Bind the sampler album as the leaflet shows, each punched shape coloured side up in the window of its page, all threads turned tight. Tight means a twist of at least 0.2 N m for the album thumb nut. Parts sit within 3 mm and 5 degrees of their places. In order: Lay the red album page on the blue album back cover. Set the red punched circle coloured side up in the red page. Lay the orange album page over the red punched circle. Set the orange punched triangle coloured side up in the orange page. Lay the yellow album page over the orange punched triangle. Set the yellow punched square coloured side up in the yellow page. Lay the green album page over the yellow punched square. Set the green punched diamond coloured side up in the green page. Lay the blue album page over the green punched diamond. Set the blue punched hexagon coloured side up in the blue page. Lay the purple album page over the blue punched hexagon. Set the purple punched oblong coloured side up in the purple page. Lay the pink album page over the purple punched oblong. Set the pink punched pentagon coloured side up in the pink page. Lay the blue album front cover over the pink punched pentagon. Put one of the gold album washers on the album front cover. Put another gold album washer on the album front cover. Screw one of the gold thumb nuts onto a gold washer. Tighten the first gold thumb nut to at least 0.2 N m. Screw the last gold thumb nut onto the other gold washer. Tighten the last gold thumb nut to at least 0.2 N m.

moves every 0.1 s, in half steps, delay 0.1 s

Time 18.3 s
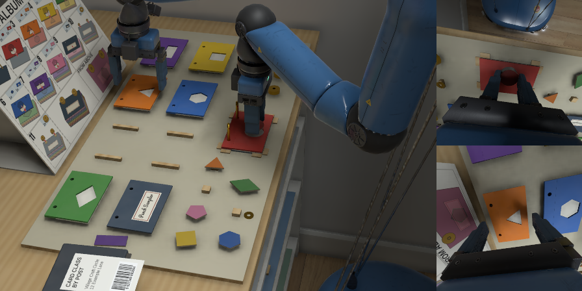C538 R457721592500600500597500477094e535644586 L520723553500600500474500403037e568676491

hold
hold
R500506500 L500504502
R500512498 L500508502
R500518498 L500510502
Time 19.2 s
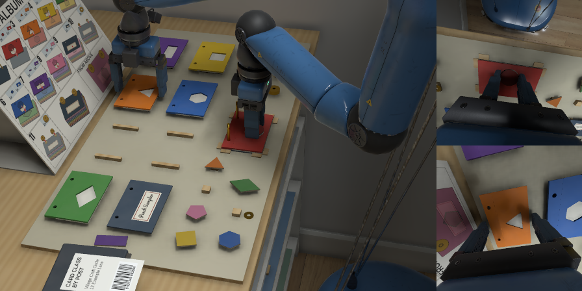C538 R457725591500600500597500477088e533641586 L520725554500600500474500404037e568676491

hold
hold
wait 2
R502500500500500500497
hold
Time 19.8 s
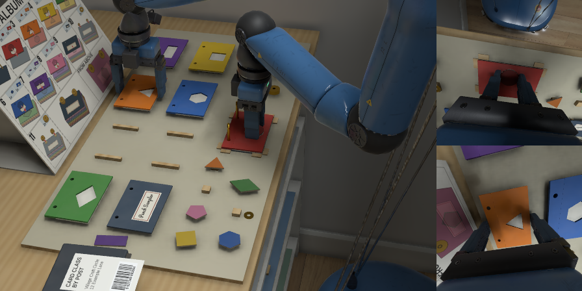C538 R457725591500600500597500477088e532640586 L520726554500600500474500403037e568676491

L502498500500500500508
hold
L500500500
R500500500500500500489
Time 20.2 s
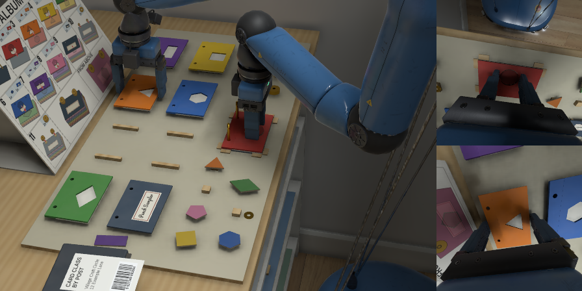C538 R457726591500600500597500477088e533641586 L520725554500600500474500403045e568676490

hold
R500498500
hold
hold
R500500500500500500490
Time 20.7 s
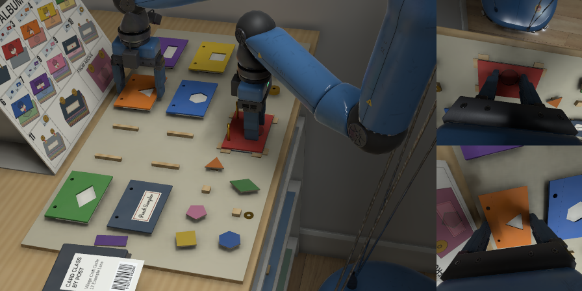C538 R457725591500600500597500477083e533641586 L520726554500600500474500403045e568676491

hold
hold
L500494500
L502490500
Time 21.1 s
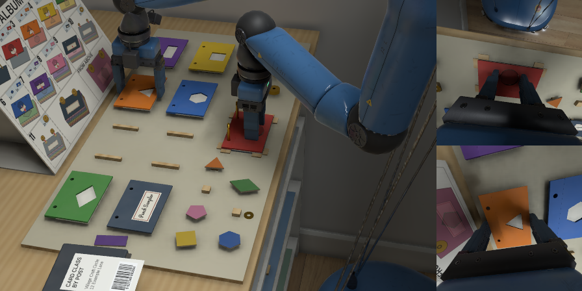C538 R457726591500600500597500477083e532640586 L520725554500600500474500404045e568676491

L502490500
L500492498
L500494498
hold
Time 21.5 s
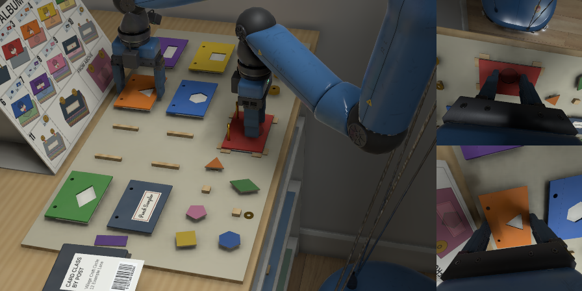C538 R457726591500600500597500477083e532640586 L520723554500600500474500404045e568676491

hold
L500500500500500500460
L500500500500500500460
L500500500500500500460
hold
L500498500500500500468
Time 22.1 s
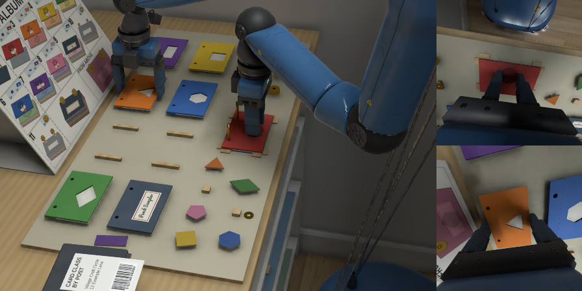C538 R457726591500600500597500477083e532640586 L520723554500600500474500404018e568676491

hold
hold
hold
L502502500
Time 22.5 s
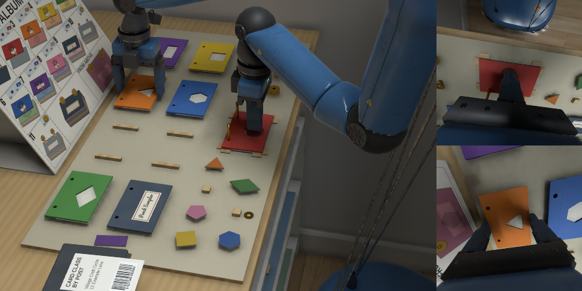C538 R457726591500600500597500477083e532640586 L520723554500600500474500404000e568676491

L502506500
L500508500
L500508500
L500506500
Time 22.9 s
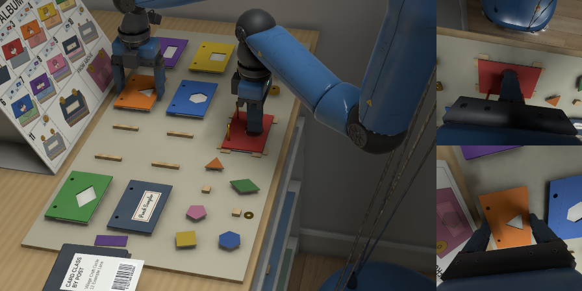C538 R457726591500600500597500477083e532640586 L520725554500600500474500404000e568676490

hold
L500502500
L498504500
hold
hold
